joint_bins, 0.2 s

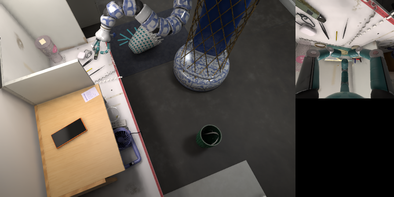R joints 50 9 -26 31 -33 -37 -106, 698 -606 887, 62 -20 -76, 63 70 33, 20, tips 0 -18 133, 16 9 133, -15 9 133. Torso joints 493. Camera 1192 -3 1821, -33 -19 -92, -41 91 -4

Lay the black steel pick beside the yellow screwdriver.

done
